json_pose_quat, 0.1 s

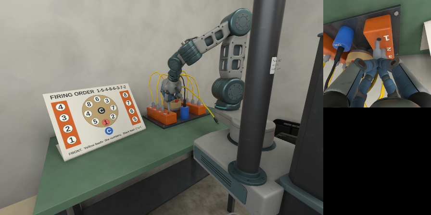R 489 143 170, 62 -8 -78, 59 70 40, 2, tips 0 -8 159, 11 0 161, 0 14 159, -13 0 160. Base. Camera -284 476 355, 90 -33 -27, -36 -93 -5
{"arm": {"position": [0.489, 0.143, 0.170], "rotation": [0.317, 0.377, 0.865, 0.094], "gripper": 0.002, "thumb": [0.000, -0.008, 0.159], "index": [0.011, 0.000, 0.161], "middle": [0.000, 0.014, 0.159], "ring": [-0.013, 0.000, 0.160]}, "base": [0.000, 0.000, 0.000]}

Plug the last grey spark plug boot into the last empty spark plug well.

{"arm": {"gripper": 0.000, "thumb": [0.000, 0.003, 0.153], "index": [-0.006, 0.000, 0.152], "middle": [0.000, -0.001, 0.151], "ring": [0.002, 0.000, 0.152]}}
